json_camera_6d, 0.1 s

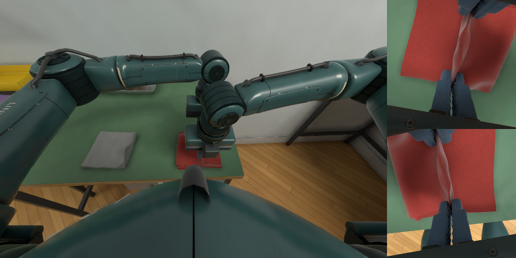R 27 73 409, -10 55 83, 99 0 12, 5. L 25 5 467, -10 71 70, -99 -3 -11, 5. Base. Head 0 50. Camera 1228, 0 -64 -77
{"right": {"position": [0.027, 0.073, 0.409], "rotation": [-0.061, -0.837, 0.544, 0.993, 0.004, 0.116], "gripper": 0.005}, "left": {"position": [0.025, 0.005, 0.467], "rotation": [0.053, 0.702, -0.710, -0.994, -0.034, -0.108], "gripper": 0.005}, "base": [0.000, 0.000, 0.000], "head": [0.001, 0.872]}

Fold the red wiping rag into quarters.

{"right": {"position": [0.024, 0.070, 0.406], "rotation": [-0.060, -0.837, 0.544, 0.993, 0.005, 0.118], "gripper": 0.000}, "left": {"position": [0.023, 0.003, 0.464], "rotation": [0.053, 0.702, -0.710, -0.994, -0.034, -0.108], "gripper": 0.006}, "base": [0.000, 0.000, 0.000], "head": [0.003, 0.872]}
